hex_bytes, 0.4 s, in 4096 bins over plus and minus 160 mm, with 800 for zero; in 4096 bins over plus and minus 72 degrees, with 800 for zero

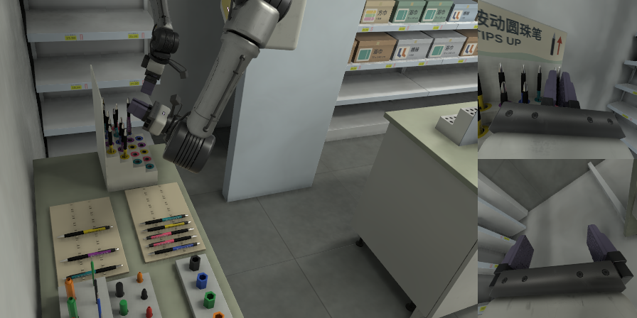R -229 728 1389, -31 95 0, -1 0 -100, 94. L -232 668 1121, -91 -42 4, 5 0 100, 8. Base. Camera 871, 7 59 80, 99 -12 0

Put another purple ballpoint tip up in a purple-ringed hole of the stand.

8008008008008008000006C3801770800800800FFB800800800
